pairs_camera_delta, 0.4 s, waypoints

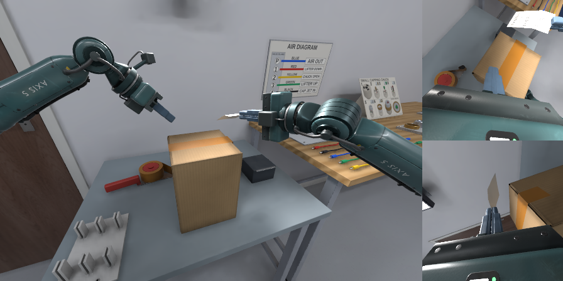R 96 -73 435, -61 -18 77, 6 96 27, 0. L -122 -68 448, 53 48 70, 62 35 -70, 0. Base. Head 11 26. Camera 485, 0 -90 -44

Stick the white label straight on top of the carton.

R: position x=-102 y=+21 z=-43 rotation rx=-2.0 ry=+0.1 rz=+0.8 grip=-1 | L: position x=+0 y=+0 z=+0 | base forward=+0 left=+0 turn_left=+0.0
